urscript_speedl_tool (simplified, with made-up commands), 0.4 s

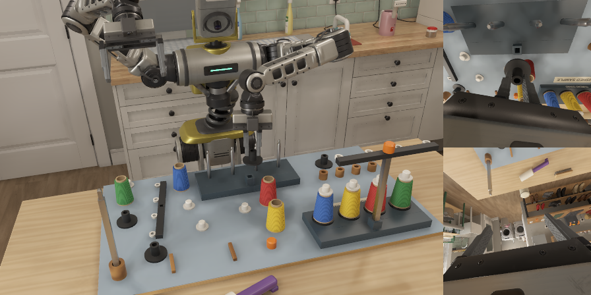R -204 294 861, 16 70 -70, 98 0 22, 110. L 66 605 1028, -1 99 -16, 100 0 -4, 22. Base. Camera 1652, -2 50 87, 100 4 0

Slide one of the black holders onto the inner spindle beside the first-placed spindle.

right: speedl(in_tool([0.000, 0.000, 0.000, 0.00, 0.00, 0.00]), a=5)
right: rq_move(0)
left: speedl(in_tool([0.130, 0.026, -0.098, 0.00, 0.00, 0.00]), a=5)
left: rq_move(221)
set_base([0.000, 0.000, 0.000])
